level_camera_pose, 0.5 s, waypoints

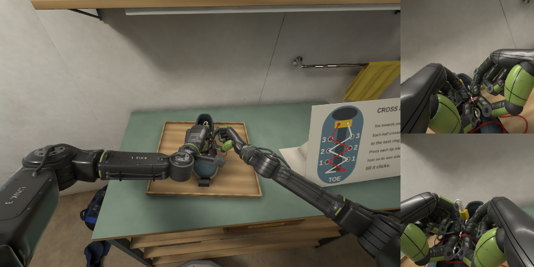R 42 477 441, -85 46 26, 7 -40 91, 0, tips 17 38 106, 19 54 108, 6 44 67, -10 42 58, -22 41 53. L 30 476 442, 32 79 52, -5 57 -82, 0, tips 18 -37 106, 19 -53 107, 7 -44 65, -10 -41 58, -21 -41 52. Base. Camera 574, 0 71 71, 100 0 0
R511619360415546526507460591000t500500500i500500500m500500500r500500500l500500500 L508619361532579552495557418000t500500500i500500500m500500500r500500500l500500500 B500500500

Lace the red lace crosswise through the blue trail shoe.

R510619360415546526507460591005t501494501i499507499m500499507r500499506l501498506 Lt502486492i503512492m500499498r500500499l500499499
